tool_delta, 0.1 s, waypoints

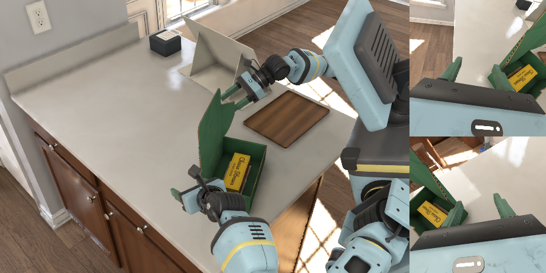R 78 809 1087, -81 50 -31, -36 0 93, 69. L -52 803 699, -46 50 73, 85 1 53, 69. Base. Camera 969, 0 66 75, 100 0 0

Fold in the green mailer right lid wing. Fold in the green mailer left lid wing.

R502466506530499483501 L501535505469500517501 B500500500
